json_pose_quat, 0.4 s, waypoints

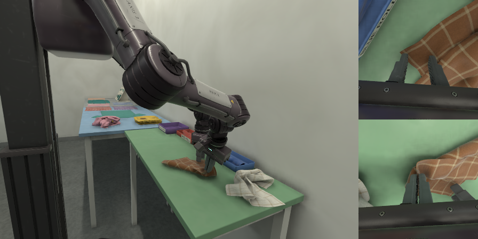R 455 -167 42, 7 35 -94, -36 88 30, 2. L 502 -35 24, 1 0 -100, -81 -58 -1, 34. Base. Camera 69 -702 365, 42 88 -21, 91 -42 3
{"right": {"position": [0.455, -0.167, 0.042], "rotation": [0.065, -0.176, 0.968, 0.167], "gripper": 0.002}, "left": {"position": [0.502, -0.035, 0.024], "rotation": [0.002, -0.889, 0.458, -0.002], "gripper": 0.034}, "base": [0.000, 0.000, 0.000]}

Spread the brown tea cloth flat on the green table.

{"right": {"rotation": [0.064, -0.178, 0.967, 0.171], "gripper": 0.000}, "left": {"position": [0.503, -0.036, 0.025], "rotation": [0.002, -0.895, 0.446, -0.001]}}
